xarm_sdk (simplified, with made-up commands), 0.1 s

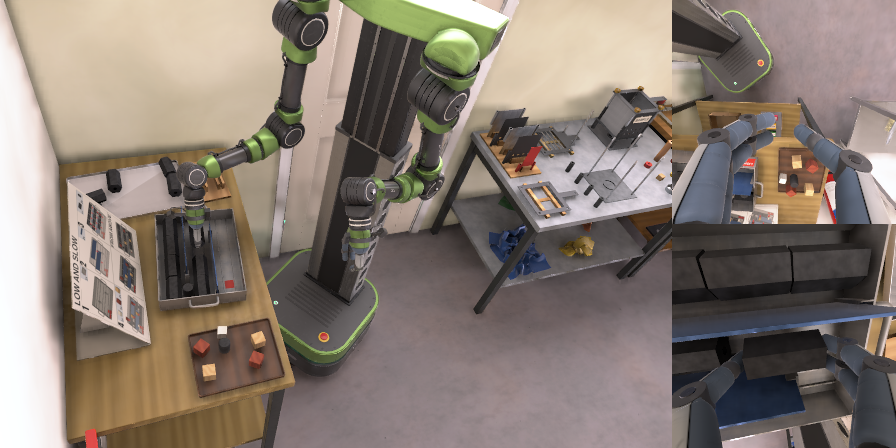R 448 -289 66, -9 -10 -99, -65 -75 13, 74, tips 0 -45 145, 12 46 146, -12 46 147. L 340 222 263, 0 0 -100, 64 77 0, 21, tips 0 20 146, 12 -18 146, -12 -19 147. Base. Camera 1219 543 1484, -60 -27 -76, -56 81 16
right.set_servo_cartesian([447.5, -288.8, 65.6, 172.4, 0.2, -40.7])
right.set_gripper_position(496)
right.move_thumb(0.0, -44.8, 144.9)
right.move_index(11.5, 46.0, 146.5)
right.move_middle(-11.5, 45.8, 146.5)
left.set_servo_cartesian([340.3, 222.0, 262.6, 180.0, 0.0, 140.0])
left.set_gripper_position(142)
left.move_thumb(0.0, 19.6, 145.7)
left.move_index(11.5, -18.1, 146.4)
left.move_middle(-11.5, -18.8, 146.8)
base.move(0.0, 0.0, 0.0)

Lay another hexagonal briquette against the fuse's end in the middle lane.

right.set_servo_cartesian([447.4, -288.8, 40.3, 172.4, 0.2, -40.7])
right.set_gripper_position(395)
right.move_thumb(0.0, -23.3, 142.1)
right.move_index(11.5, 28.3, 145.4)
right.move_middle(-11.5, 28.1, 145.4)
left.set_servo_cartesian([340.3, 222.1, 262.6, 180.0, 0.1, 140.0])
left.set_gripper_position(138)
left.move_index(11.5, -18.6, 146.4)
left.move_middle(-11.5, -18.9, 146.8)
base.move(0.0, 0.1, 0.0)
